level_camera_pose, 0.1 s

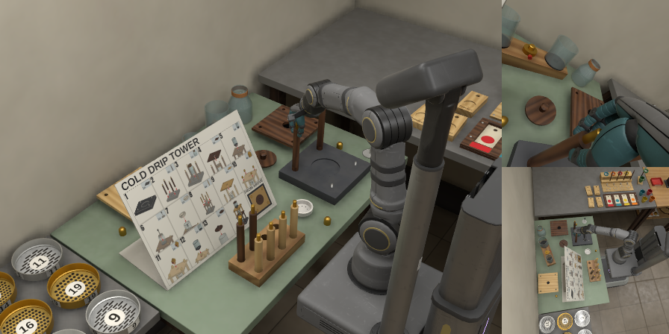R 125 1066 1464, 0 100 -1, -33 0 94, 12, tips 12 27 104, 21 52 106, 5 50 105. Base. Camera 1237, 0 63 77, 100 1 0
R531767616500600499467500594012t500500500i500500500m500500500 B500500500

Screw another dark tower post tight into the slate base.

R531766616500600500510500600000t504504499i498496499m501498499
